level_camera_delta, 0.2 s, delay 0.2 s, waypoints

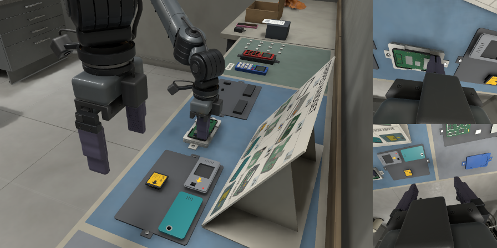R -96 282 366, 0 100 0, -37 0 -93, 94. L 56 508 709, 0 100 0, -38 0 -92, 3. Base. Camera 540, 1 56 83, 100 -2 0

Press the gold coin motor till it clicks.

R500500500 L500496503500501500503 B500500500
